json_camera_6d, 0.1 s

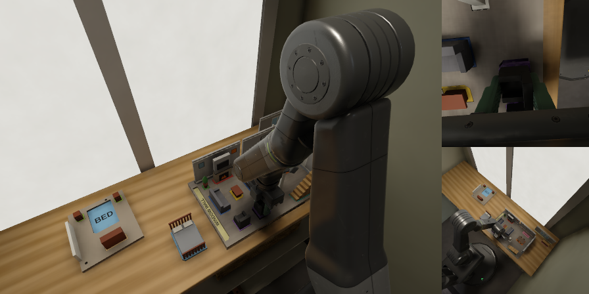R 133 189 769, 2 72 70, 50 59 -63, 37. Base. Camera 731, -2 -71 -70
{"arm": {"position": [0.133, 0.189, 0.769], "rotation": [0.863, -0.364, 0.350, 0.504, 0.594, -0.627], "gripper": 0.037}, "base": [0.000, 0.000, 0.000]}

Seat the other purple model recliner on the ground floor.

{"arm": {"position": [0.133, 0.191, 0.771], "rotation": [0.863, -0.364, 0.350, 0.504, 0.594, -0.627], "gripper": 0.029}, "base": [0.000, 0.000, 0.000]}
